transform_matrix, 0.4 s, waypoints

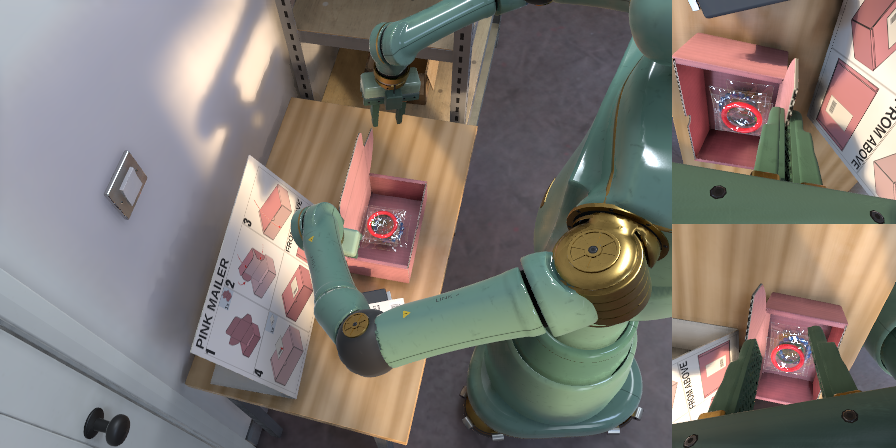R 510 -91 991, 7 12 -99, -79 -59 -13, 40. L 481 194 931, 6 -26 -96, 98 22 0, 2. Base. Camera 87 633 2153, 31 -35 -88, -88 -47 -12
right matrix: 0.605 -0.794 0.067 0.510 -0.795 -0.595 0.121 -0.091 -0.056 -0.126 -0.990 0.991; gripper: 0.040
left matrix: -0.208 0.976 0.060 0.481 0.942 0.217 -0.256 0.194 -0.263 0.003 -0.965 0.931; gripper: 0.002
base: 0.000 0.000 0.000

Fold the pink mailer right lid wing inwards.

right matrix: 0.300 -0.953 -0.039 0.539 -0.928 -0.301 0.221 -0.082 -0.223 -0.031 -0.974 0.984
left matrix: -0.208 0.976 0.060 0.481 0.943 0.216 -0.254 0.195 -0.261 0.004 -0.965 0.931; gripper: 0.000
